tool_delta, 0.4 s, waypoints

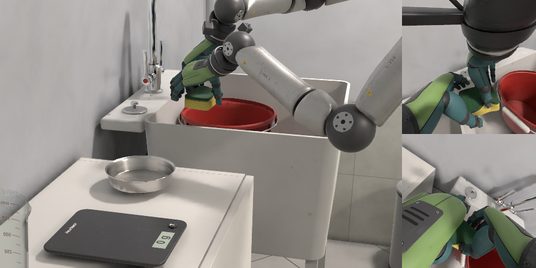R 6 452 1641, 19 98 -5, -90 19 40, 42, tips 15 13 125, 21 71 126, 4 71 125, -13 65 122, -27 66 109. L -2 453 1604, 2 88 47, 93 15 -32, 86, tips 15 4 125, 21 -97 125, 4 -98 125, -12 -98 122, -28 -98 105. Camera 828, 0 33 95, 100 -1 0

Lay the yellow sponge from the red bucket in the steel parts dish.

R500500500500500500485t499507500i500497500m500498499r500499500l500500500 L500500503500500500476t500488500i500512500m500514500r500514500l501516504
